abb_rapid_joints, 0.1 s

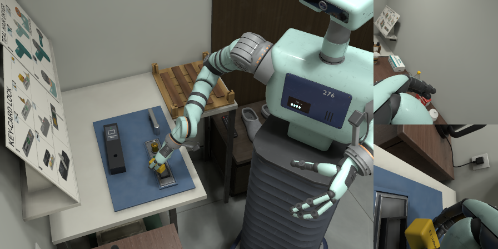R joints -31 42 -5 119 11 -62 41, 252 -461 71, -3 -47 -88, 100 -5 0, 25, tips 13 18 104, 18 56 105, 4 56 105. L joints 82 71 -44 120 -133 73 -67, 481 94 619, 33 -87 -37, -89 -42 19, 81, tips 13 10 103, 18 -89 104, 3 -89 105. Torso joints 388. Base. Camera 965 190 1261, -57 -41 -72, -56 83 -3
T_ROB_R: MoveAbsJ [-30.7,42.1,-4.8,118.5,11.0,-62.4,41.2], vmax, fine, tool0;
T_ROB_R: g_MoveTo 25.0;
T_ROB_R: Set_thumb [13.5,18.4,104.5];
T_ROB_R: Set_index [18.2,56.0,104.9];
T_ROB_R: Set_middle [3.5,56.1,105.3];
T_ROB_L: MoveAbsJ [82.1,70.7,-43.6,120.3,-133.1,72.6,-66.5], vmax, fine, tool0;
T_ROB_L: g_MoveTo 80.6;
T_ROB_L: Set_thumb [12.7,10.3,103.3];
T_ROB_L: Set_index [17.8,-89.0,104.3];
T_ROB_L: Set_middle [3.4,-89.5,105.3];
Set_torso [388.2];
Set_base [0.0,0.0,0.0];

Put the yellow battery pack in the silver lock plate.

T_ROB_R: MoveAbsJ [-28.9,34.5,-3.1,119.4,9.8,-72.7,45.7], vmax, fine, tool0;
T_ROB_R: g_MoveTo 10.4;
T_ROB_R: Set_thumb [14.7,35.3,100.4];
T_ROB_R: Set_index [17.7,46.9,102.3];
T_ROB_R: Set_middle [4.0,50.3,103.3];
Set_base [-0.1,0.0,0.0];
